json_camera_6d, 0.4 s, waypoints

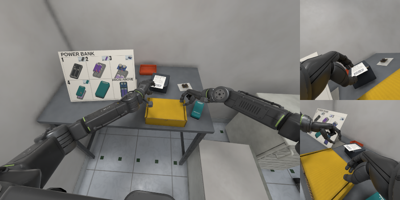R 177 13 687, -48 63 62, -35 -78 52, 11, tips 13 27 105, 20 50 105, 5 51 105, -8 34 56, -17 33 50. L 12 -63 730, 41 10 91, -15 99 -5, 26, tips 13 -22 104, 20 -60 105, 5 -62 105, -9 -34 55, -18 -33 49. Base. Head 7 50. Camera 1501, 0 -64 -77
{"right": {"position": [0.177, 0.013, 0.687], "rotation": [-0.808, -0.036, -0.589, -0.347, -0.778, 0.524], "gripper": 0.011, "thumb": [0.013, 0.027, 0.105], "index": [0.020, 0.050, 0.105], "middle": [0.005, 0.051, 0.105], "ring": [-0.008, 0.034, 0.056], "little": [-0.017, 0.033, 0.050]}, "left": {"position": [0.012, -0.063, 0.730], "rotation": [0.900, 0.118, -0.419, -0.151, 0.988, -0.046], "gripper": 0.026, "thumb": [0.013, -0.022, 0.104], "index": [0.020, -0.060, 0.105], "middle": [0.005, -0.062, 0.105], "ring": [-0.009, -0.034, 0.055], "little": [-0.018, -0.033, 0.049]}, "base": [0.000, 0.000, 0.000], "head": [0.119, 0.878]}

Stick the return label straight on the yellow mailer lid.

{"right": {"position": [0.167, 0.006, 0.689], "rotation": [-0.779, 0.025, -0.627, -0.421, -0.761, 0.493], "gripper": 0.000, "thumb": [0.013, 0.035, 0.105], "index": [0.020, 0.041, 0.106], "middle": [0.005, 0.042, 0.105], "ring": [-0.008, 0.034, 0.055], "little": [-0.018, 0.033, 0.050]}, "left": {"position": [0.034, -0.073, 0.781], "rotation": [0.903, 0.218, -0.371, -0.189, 0.975, 0.113], "gripper": 0.031, "thumb": [0.013, -0.018, 0.105], "index": [0.020, -0.061, 0.105], "middle": [0.005, -0.061, 0.105], "ring": [-0.008, -0.034, 0.055], "little": [-0.018, -0.033, 0.050]}, "base": [0.000, 0.000, 0.000], "head": [0.118, 0.878]}
